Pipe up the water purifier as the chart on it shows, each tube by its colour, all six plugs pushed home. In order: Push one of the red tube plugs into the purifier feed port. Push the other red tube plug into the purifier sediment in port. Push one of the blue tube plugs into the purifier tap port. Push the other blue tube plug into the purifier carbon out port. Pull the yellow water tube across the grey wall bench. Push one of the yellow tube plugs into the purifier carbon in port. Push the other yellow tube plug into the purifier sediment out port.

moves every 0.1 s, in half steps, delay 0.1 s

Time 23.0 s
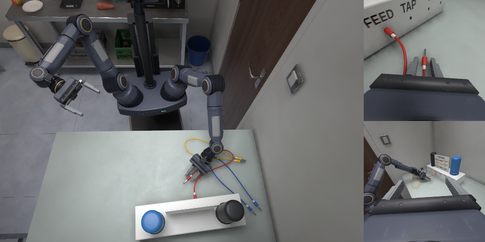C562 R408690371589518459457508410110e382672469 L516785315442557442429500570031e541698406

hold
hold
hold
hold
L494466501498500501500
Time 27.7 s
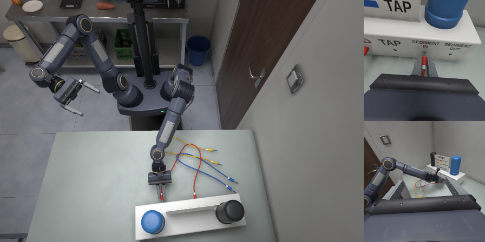C562 R408690372589518459457508410110e382672469 L482775288510559420401501488013e506700395

L505498476
L507498473
L507498468
L506498475
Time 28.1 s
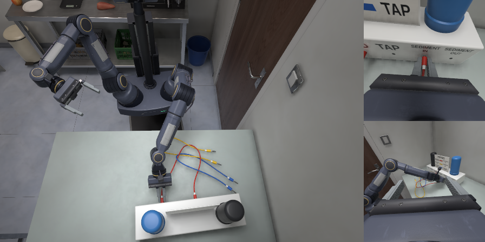C562 R408690372589518459457508410110e382672469 L482775284510560420401501488013e506704393

hold
hold
L505496488
L502496496
L501498506
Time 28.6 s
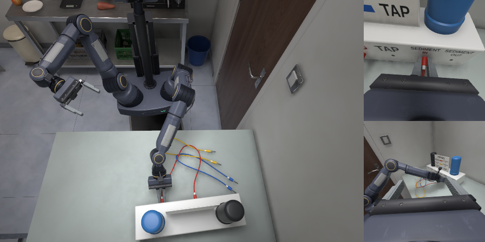C562 R408690372589518459457508410110e382672469 L482775284510560421401501488013e506704393

L501498509
hold
L501496509
hold
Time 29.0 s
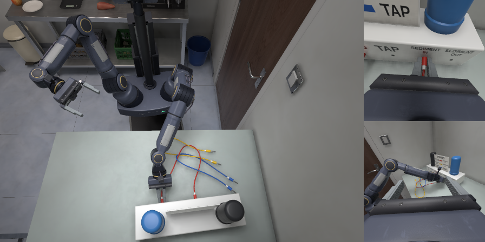C562 R408690371589518459457508410110e382672469 L482775284510558419401500489013e506703394

L501496509500500500518
hold
hold
hold
hold
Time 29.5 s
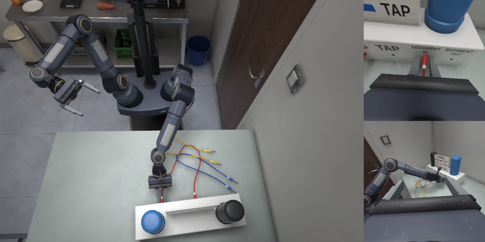C562 R408690372589518459457508410110e382672470 L482775285509558419401500489031e506702394

hold
L500496504
L497476523
L499454542500498500500
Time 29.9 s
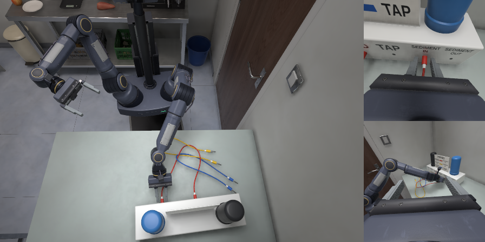C562 R408690371589518459457508410110e382672469 L482775285510559420401501489031e506702394

L520442553500494500500
L549450552502490499500
L579466539502482499500e524460537
L600482527500476500500
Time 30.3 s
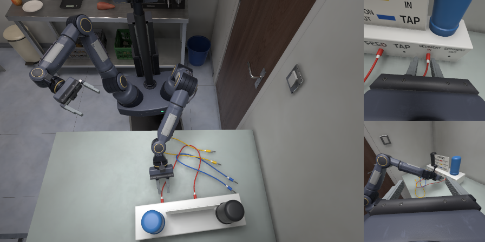C562 R408690372589518459457508410110e382672469 L488764296514559420401501483031e511690404

L607492520500472500500
L611494518500470500500
L611492518500470500500
L608492522498472501500
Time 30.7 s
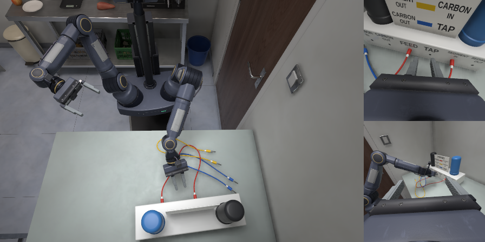C562 R408690371589518459457508410110e382672469 L511762299530559425407501464031e516687407

L608492522497472499500
L607490520497470499500
L606490518496470500500
L607490520496470500500
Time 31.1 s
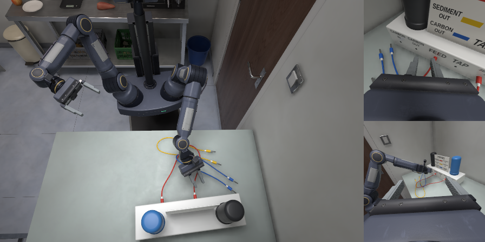C562 R408690372589518459457508410110e382672469 L530761302543558431415500448031e520687409

L606492521495470499500
L606496521495470499500
L590518519497474499500
L576544518502476499500
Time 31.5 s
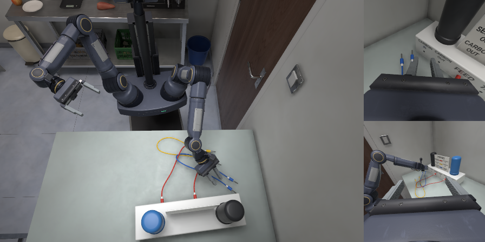C562 R408690372589518459457508410110e382672469 L556760307559555441430498428031e525689408

L546554510504484500500
L517550506505492501500e495524475
L505530504
L499508503
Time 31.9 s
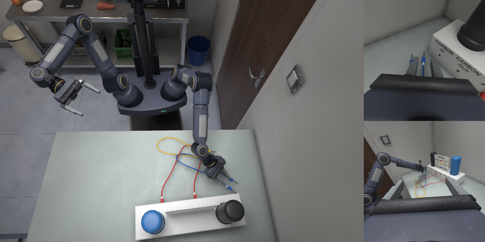C562 R408690371589518459457508410110e382672469 L564771308564557449438500422031e525694403

hold
hold
L513520490
L526540477
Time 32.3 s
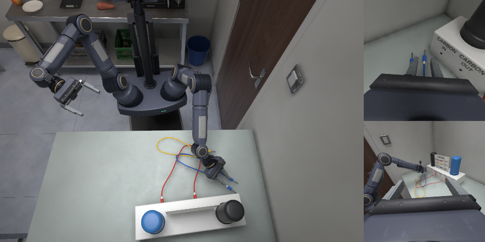C562 R408690372589518459457508410110e382672469 L564771308564557449438500422031e526695402

L533550473
L530544475
L521536485
L510526494
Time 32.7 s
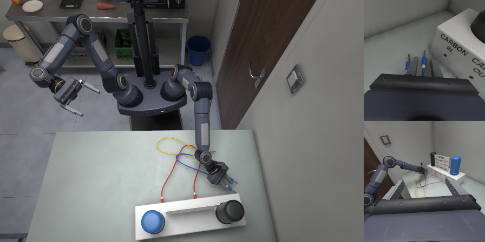C562 R408690371589518459457508410110e382672469 L570781303564557449438500422031e527702397

L502514499
L501504502500500500500
hold
L499498503500500500469
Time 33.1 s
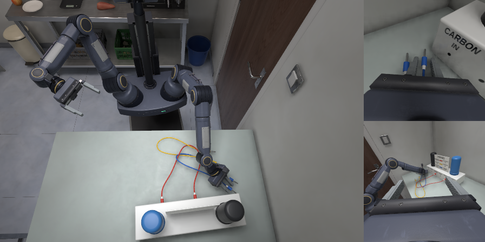C562 R408690372589518459457508410110e382672469 L571785302564557449438500422031e528705395

hold
hold
hold
hold
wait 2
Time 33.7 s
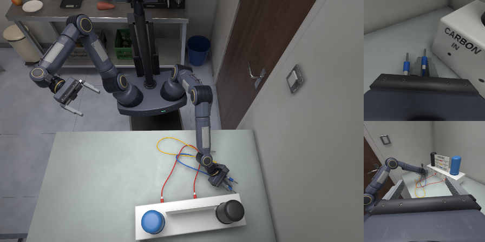C562 R408690371589518459457508410110e382672469 L571785302564557449438500422014e528705395

hold
L499466505
L495434512502502503500
L484420535505508509500
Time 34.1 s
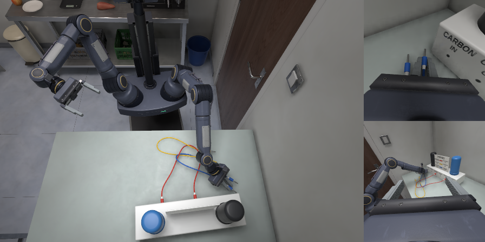C562 R408690371589518459457508410110e382672469 L571780302564557449438500422013e528704396

L471432561510512513500
L461446579514516515500
L455458589516520516500
L453464593516520516500
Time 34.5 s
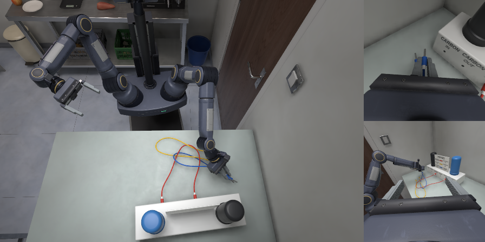C562 R408690372589518459457508410110e382672469 L564767315554566448430500428013e532689410

L450466592516520516500
L441464584514522512500
L428462575513522511500
L415462553511522507500
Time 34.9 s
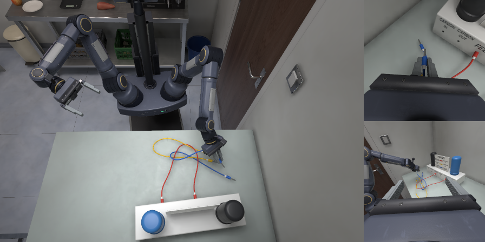C562 R408690372589518459457508410110e382672469 L551758335537577448419500441013e537676434

L403464529508524505500
L395468507504524502500
L393474489500522500500
L397490468495522499500
